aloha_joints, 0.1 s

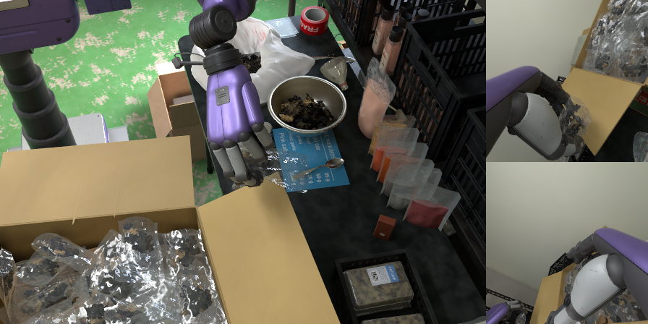R joints 34 14 -18 134 -142 69 -80, 687 -14 1224, 15 99 -6, 98 -16 -14, 168, tips 26 -18 216, 37 182 218, 7 183 219, -22 184 213, -49 181 180. L joints -15 118 20 116 -109 46 -156, 770 614 1124, 24 41 -88, -92 38 -7, 66, tips 27 -32 218, 41 -124 219, 12 -124 219, -17 -71 114, -37 -69 103. Torso joints 413. Camera 1552 389 2194, -59 15 -79, 25 97 0
[-0.253, 2.063, 0.354, 2.017, -1.901, 0.795, -2.729, 0.39, 0.027, -0.032, 0.218, 0.041, -0.124, 0.219, 0.012, -0.124, 0.219, -0.017, -0.071, 0.114, -0.037, -0.069, 0.103, 0.602, 0.251, -0.322, 2.346, -2.484, 1.206, -1.402, 1.00, 0.026, -0.018, 0.216, 0.037, 0.182, 0.218, 0.007, 0.183, 0.219, -0.022, 0.184, 0.213, -0.049, 0.181, 0.180, 0.413]

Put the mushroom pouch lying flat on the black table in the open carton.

[-0.298, 2.105, 0.402, 2.071, -1.942, 0.758, -2.673, 0.38, 0.027, -0.034, 0.218, 0.041, -0.124, 0.219, 0.012, -0.123, 0.219, -0.017, -0.071, 0.113, -0.037, -0.069, 0.102, 0.602, 0.251, -0.322, 2.345, -2.482, 1.204, -1.404, 1.00, 0.026, -0.018, 0.216, 0.037, 0.182, 0.218, 0.007, 0.183, 0.219, -0.022, 0.184, 0.213, -0.049, 0.181, 0.180, 0.413]
